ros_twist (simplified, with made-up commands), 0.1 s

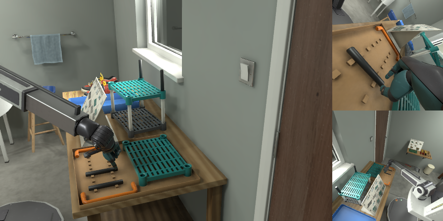R 624 -313 40, 31 4 -95, -12 99 0, 7, tips 15 29 122, 16 66 123, 6 36 87, -8 31 78, -18 32 70. Base. Camera 618 -1507 738, 19 91 -36, 98 -21 -2

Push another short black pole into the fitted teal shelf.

twist: {linear: {x: 0.008, y: 0.014, z: -0.010}, angular: {x: -0.09, y: 0.01, z: 0.00}}
gripper: {position: 0.007}
thumb: {thumb_x: 0.000, thumb_y: 0.000, thumb_z: 0.000}
index: {index_x: 0.000, index_y: 0.000, index_z: 0.000}
middle: {middle_x: 0.000, middle_y: 0.000, middle_z: 0.000}
ring: {ring_x: 0.000, ring_y: 0.000, ring_z: 0.000}
little: {little_x: 0.000, little_y: 0.000, little_z: 0.000}
cmd_vel: {linear: {x: 0.000, y: 0.000}, angular: {z: 0.00}}
